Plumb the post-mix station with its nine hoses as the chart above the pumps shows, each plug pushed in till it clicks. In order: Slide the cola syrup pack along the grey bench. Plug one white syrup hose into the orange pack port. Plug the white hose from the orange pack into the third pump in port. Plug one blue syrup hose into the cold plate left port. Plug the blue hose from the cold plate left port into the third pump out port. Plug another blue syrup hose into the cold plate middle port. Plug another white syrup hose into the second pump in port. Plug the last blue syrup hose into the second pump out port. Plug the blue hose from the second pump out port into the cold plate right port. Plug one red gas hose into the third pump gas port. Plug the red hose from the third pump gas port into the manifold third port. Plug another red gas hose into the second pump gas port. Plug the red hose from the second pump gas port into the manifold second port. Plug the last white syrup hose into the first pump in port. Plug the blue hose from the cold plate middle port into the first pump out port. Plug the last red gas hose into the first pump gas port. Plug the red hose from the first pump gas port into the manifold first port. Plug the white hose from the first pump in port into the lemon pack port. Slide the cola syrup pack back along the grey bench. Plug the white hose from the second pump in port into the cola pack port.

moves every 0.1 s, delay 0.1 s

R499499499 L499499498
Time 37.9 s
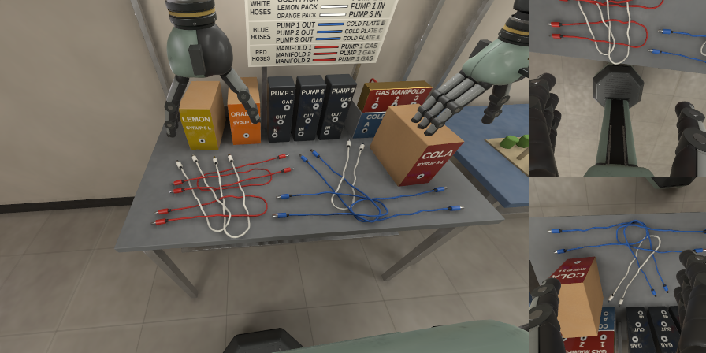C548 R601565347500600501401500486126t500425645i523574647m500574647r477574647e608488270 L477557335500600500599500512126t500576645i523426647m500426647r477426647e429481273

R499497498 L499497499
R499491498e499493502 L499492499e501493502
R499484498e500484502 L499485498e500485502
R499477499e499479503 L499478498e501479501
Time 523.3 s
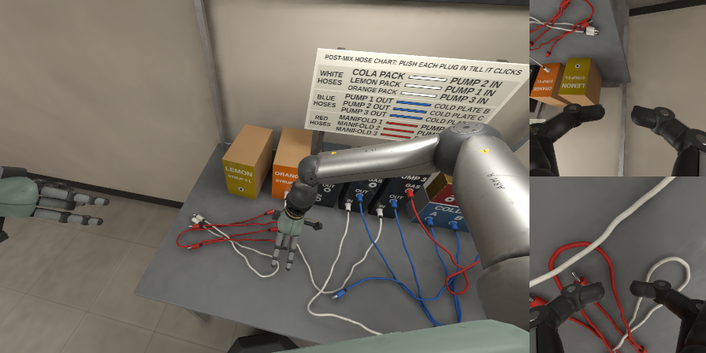C548 R516672333482598493486490401025t500477629i523603629m500520631r477603629e591564321 L391602325531574559411500546026t500523629i523398629m500479630r477397629e357552209

R497506501500498500500t500504500m500497500
R491516504500495500500t500504498i500499501m500494497r500499501
R490521504500495500500t500501500i500500499m500499500r500500499
R493521503500497500500t500502500i500500499m500499500
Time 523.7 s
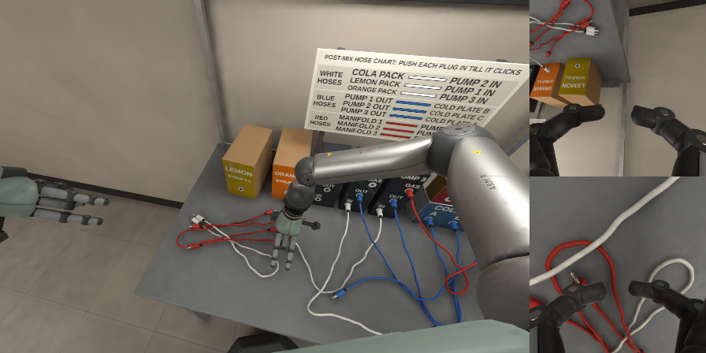C548 R514676334482598492490490401020t500480629i523602629m500518630r477603629e587566322 L390602325531574559411500546026t500523629i523398629m500479630r477397629e356552209

R497518501501498500500t500505498i500498501m500491497r500499501
R500514499t500512493i500497503m500480488r500498502
R501508499t500500501i500499502m500502501
R501503499i500501499m500508504r500503497
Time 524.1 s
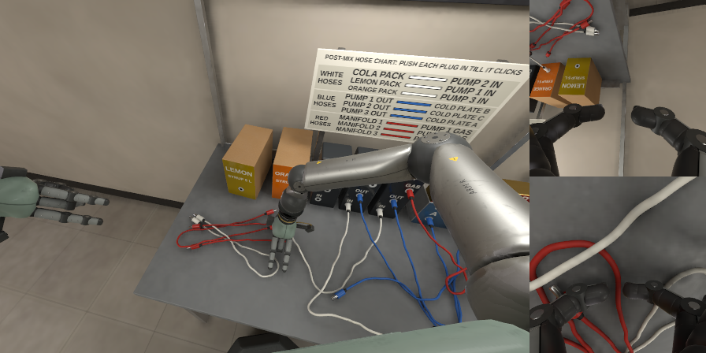C548 R512684335483598492493490401007t500484627i523601630m500509626r477599632e583571322 L391602325531574559411500546026t500523629i523398629m500479630r477397629e357552209

Ri500502498
Rt500495503m500510506
Ri500504496m500509505r500504496
Rt500496502i500504496m500509506
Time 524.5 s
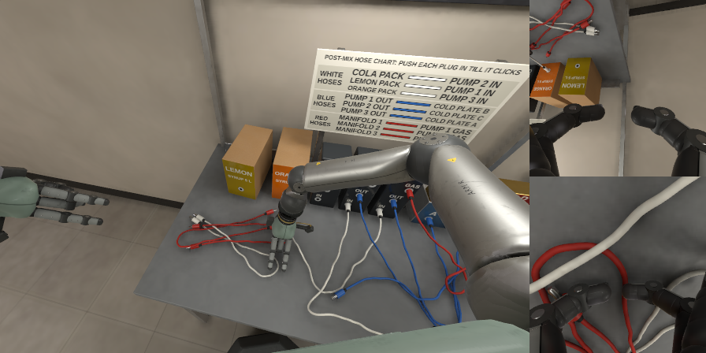C548 R512684335483598492493491401011t500484628i523599633m500512627r477599632e583571322 L390602325531574559411500546026t500523629i523398629m500479630r477397629e357552209

Rt500496502i500504496m500509506r500503498
Rm500510506
Rt500502501m500503504r500503497
Rt500505501m500499503
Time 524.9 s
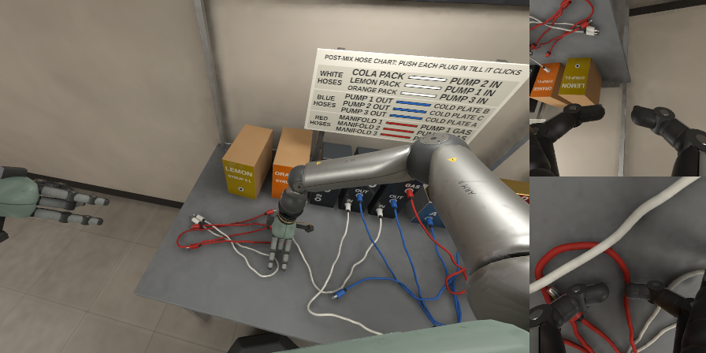C548 R512684335483598492493491401015t500482628i523598633m500514628r477601631e583571322 L390602325531574559411500546026t500523629i523398629m500479630r477397629e357552209

Rm500498503r500501499
Rt500505500m500498502
Rt500504500m500502502
Rt500504500
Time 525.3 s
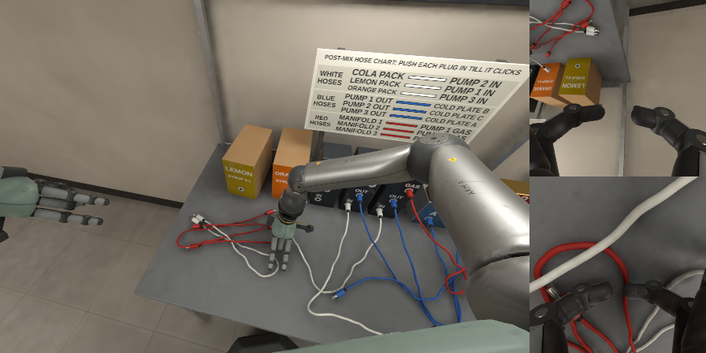C548 R512684335483598492493490401008t500486629i523598633m500512628r477603629e583571322 L390602325531574559411500546026t500523629i523398629m500479630r477397629e357552209

R501503500
R501503499t500504500m500503503
hold
Rt500504500
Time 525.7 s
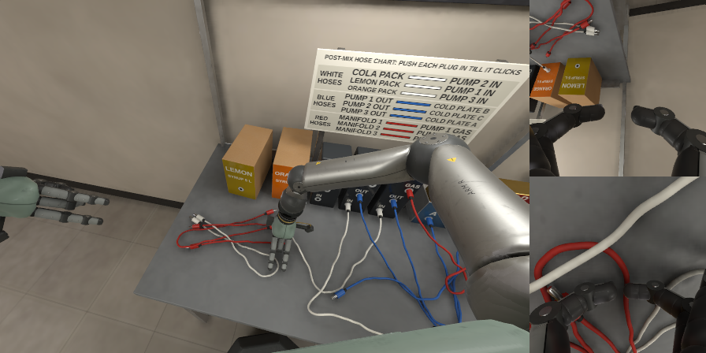C548 R512684335483598492493490401006t500490629i523598633m500513628r477603629e583571322 L390602325531574559411500546026t500523629i523398629m500479630r477397629e357552209

hold
Rt500503500m500503503
Rt500503500
Rt500503500
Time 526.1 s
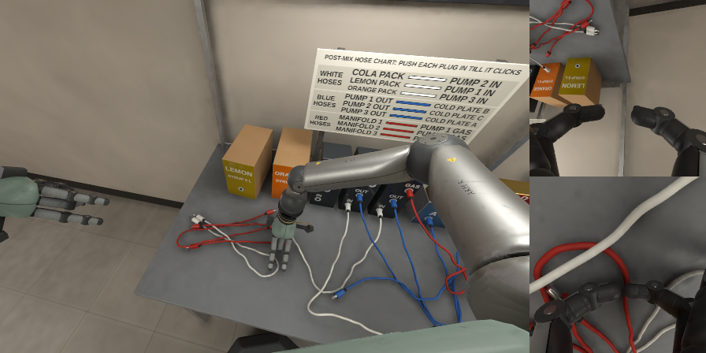C548 R512684335483598492493490401001t500495629i523598633m500513627r477603629e583571322 L390602325531574559411500546026t500523629i523398629m500479630r477397629e357552209

Rt500503500
Rt500500499i500504497m500500502r500499501
Rt500499500i500504496m500503503r500501500
Rt500502500i500504496m500500503
Rm500499504
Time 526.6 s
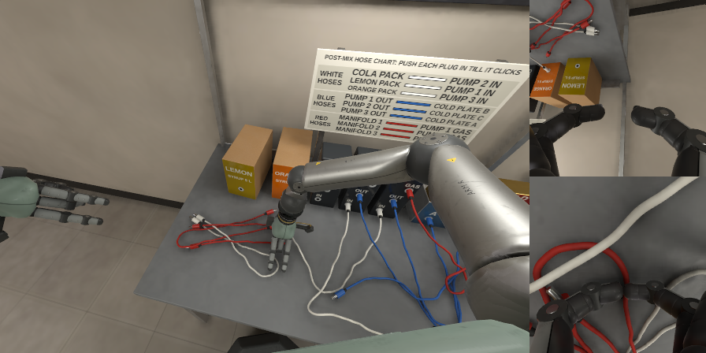C548 R512684335483598492493490401000t500496628i523600631m500513627r477603629e583571322 L390602325531574559411500546026t500523629i523398629m500479630r477397629e357552209

hold
Rt500499500m500503503
Rt500501499i500499501m500500502r500499500
Rt500503498i500496504m500498501r500496503
Ri500494505m500497501r500494505
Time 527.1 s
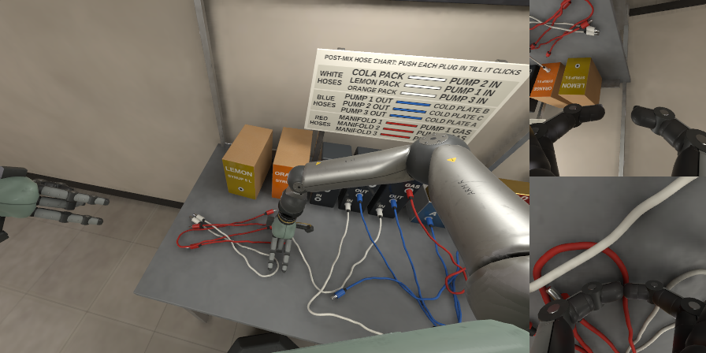C548 R512684335483598492493490401000t500497629i523602629m500513628r477601630e583571322 L390602325531574559411500546026t500523629i523398629m500479630r477397629e356552209

Rt500499500i500499501m500503503r500499501
Rt500499500i500503497m500503503r500507494
Rt500501499i500502498m500500502r500507494
Rt500503498i500494504m500498501r500501499
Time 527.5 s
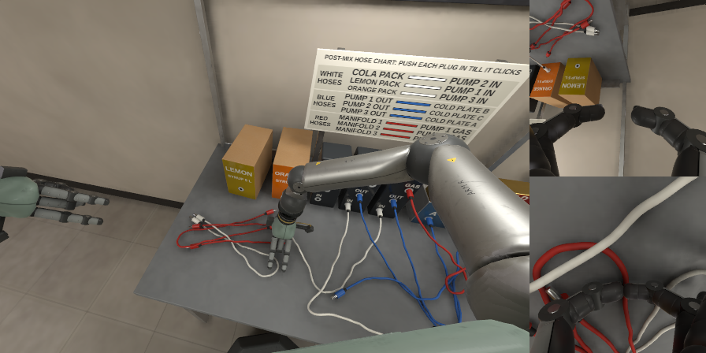C548 R512684335483598492493490401000t500497629i523600632m500513627r477596635e583571322 L390602325531574559411500546026t500523629i523398629m500479630r477397629e357552209

Ri500494505r500496503
Ri500494505r500495504
Ri500494504r500497502
Ri500493504r500499501
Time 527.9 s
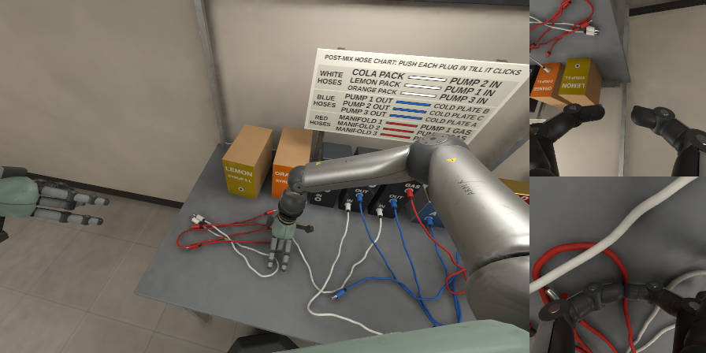C548 R512684335483598492493490401000t500498628i523595635m500512627r477593637e583571322 L390602325531574559411500546026t500523629i523398629m500479630r477397629e357552209

Ri500493504r500499500
Ri500494504
Ri500495503
Rt500504497i500496503m500494499r500504497
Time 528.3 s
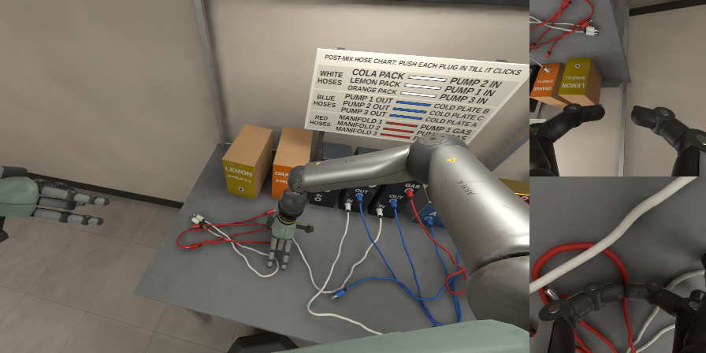C548 R512684335483598491493490401000t500498628i523591638m500512627r477589640e583571322 L390602325531574559411500546026t500523629i523398629m500479630r477397629e357552209

R501499500t500511492i500496503m500484493r500506496
R501496500t500517486i500495503m500475484r500505496
R501493500t500518484i500493504m500473480r500503498
R501492499t500516487i500493504m500475483r500499500e500493501
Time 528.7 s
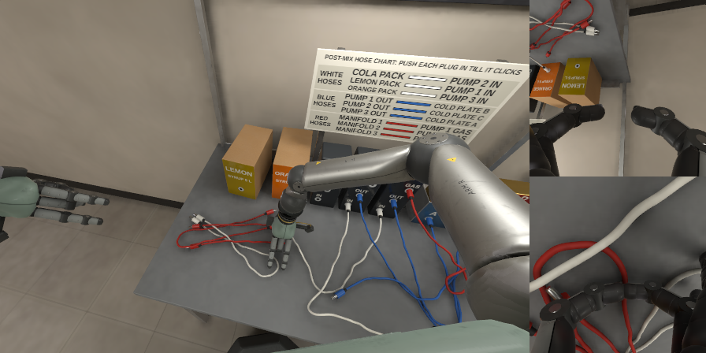C548 R512683335483598491493490401000t500499627i523589639m500511628r477590639e583571322 L391602325531574559411500546026t500523629i523398629m500479630r477397629e357552209

Rt500513490i500493504m500478486r500495503
R501498499t500515488i500493503m500475483r500495503
Rt500517485i500495502m500473479r500494503
Rt500514486m500472479r500495503
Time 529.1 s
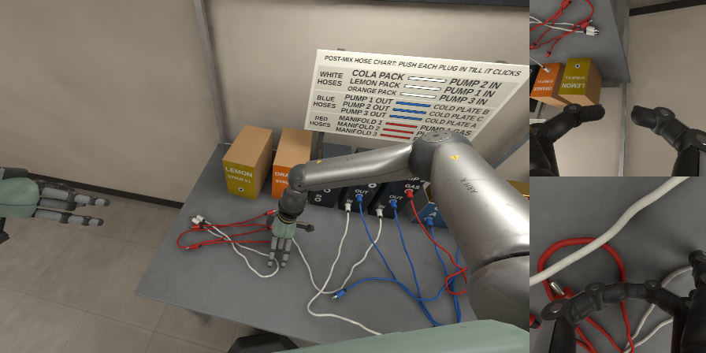C548 R512682334483598492493490401000t500500627i523580644m500511628r477587641e583570322 L391602325531574559411500546026t500523629i523398629m500479630r477397629e357552209

Rr500496502
Rr500496502
R501498499t500512488i500496502m500476482r500495502
Rt500508491i500493503m500481487r500493503
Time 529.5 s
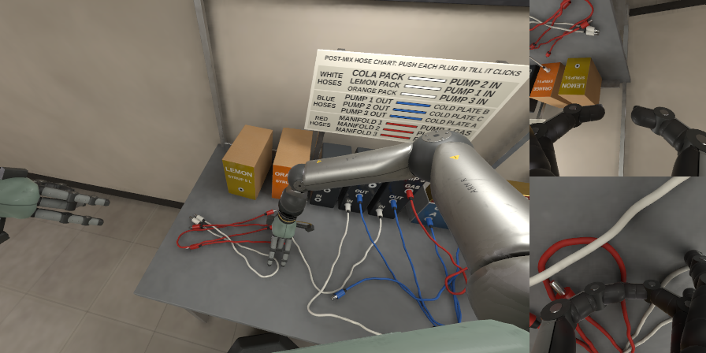C548 R512682334483598492493490401000t500499627i523578645m500510628r477582643e583570322 L391602325531574559411500546026t500523629i523398629m500479630r477397629e357552209

Rt500505494i500493503m500486491r500493503
Rt500501496i500493503m500492495r500493503
Rt500498499i500493503m500499499r500493503
Rt500495501i500495502m500504502r500493502
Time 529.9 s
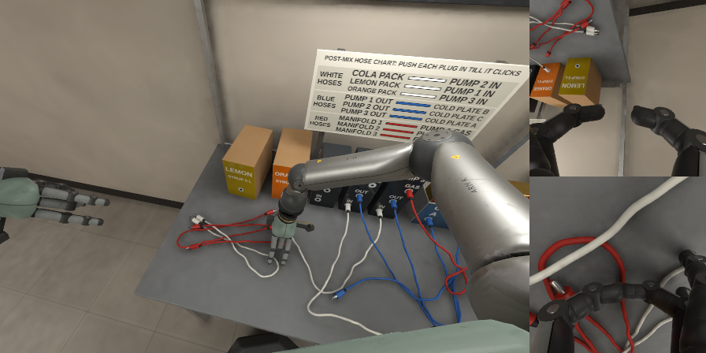C548 R512682334483598492493490401000t500497627i523572647m500509627r477575647e583570322 L391602325531574559411500546026t500523629i523398629m500479630r477397629e357552209

Rt500492504i500500499m500509505r500501500
R502499500t500480509i500509496m500519510r500514493
Rt500465512i500528484m500528512r500526486
R501498499t500468510m500525510r500522488
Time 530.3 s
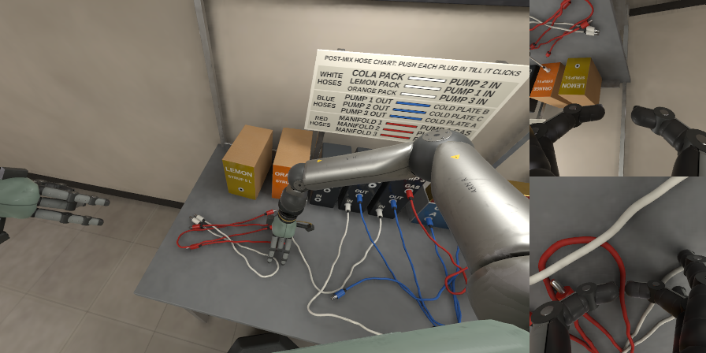C548 R512682335483598491493490401011t500489630i523573647m500518632r477574647e583569322 L391603325531574559411500546026t500523629i523398629m500479630r477397629e357552209

Rt500477505i500514491m500516505r500515491
R501499500t500487502i500510492r500511492
R501500500t500491500m500502500r500508494
R501499499
